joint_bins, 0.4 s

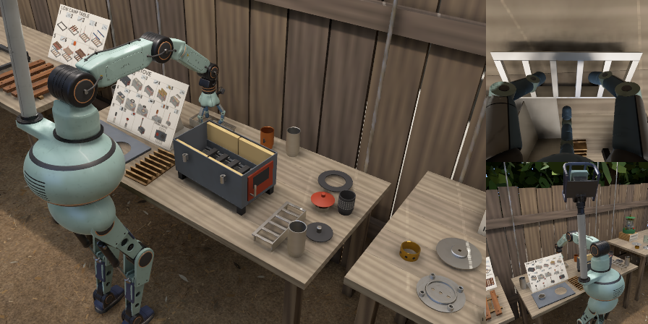R joints 0 78 48 0 49 123, 651 -1 717, 0 -1 -100, -54 -84 0, 76, tips 0 -46 146, 40 23 147, -40 23 147. Torso joints 310. Base. Camera -845 -1328 1902, 65 49 -58, 61 -80 0

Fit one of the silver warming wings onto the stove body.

128 135 121 128 128 128 136 128 128 128 128 128 128 128 128 128 128 128 128 128
